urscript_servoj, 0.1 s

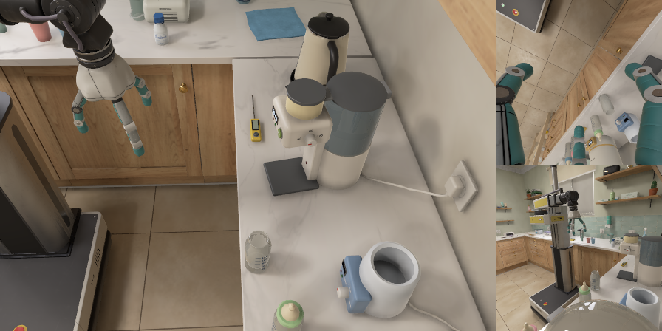R joints -80 74 55 1 -86 -9, 144 577 307, 0 6 -100, 1 100 6, 133, tips 0 -75 147, 65 37 147, -65 37 147. Torso joints 933. Camera 713 772 859, -64 5 -77, 5 100 2
servoj([-1.4040, 0.074, 0.055, 0.0126, -1.5082, -0.1611])
rq_move(16)
set_thumb([0.000, -0.075, 0.147])
set_index([0.065, 0.037, 0.147])
set_middle([-0.065, 0.037, 0.147])
set_torso([0.933])

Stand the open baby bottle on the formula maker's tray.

servoj([-1.3772, 0.078, 0.059, 0.0411, -1.3614, -0.1745])
rq_move(47)
set_thumb([0.000, -0.066, 0.147])
set_index([0.056, 0.032, 0.147])
set_middle([-0.056, 0.032, 0.147])
